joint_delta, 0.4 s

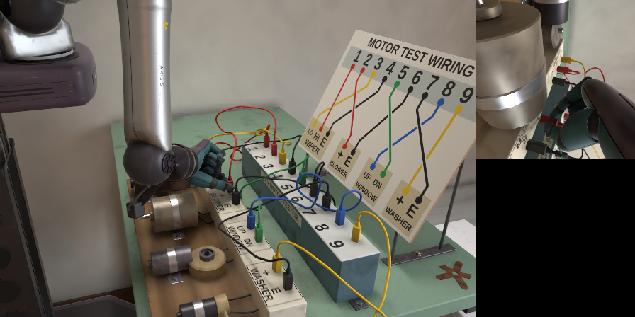R joints 56 67 -11 106 -103 -75 -59, 375 -222 81, 81 0 -58, 2 100 4, 0, tips 17 37 123, 16 58 124, 7 45 62, -11 43 56, -22 42 51. Torso joints 799. Base. Camera 148 -930 489, 30 85 -43, 94 -33 0

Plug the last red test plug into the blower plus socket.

R499495499502499500503501t500499500i500501500m500501500r500500500l500500500 B500500500
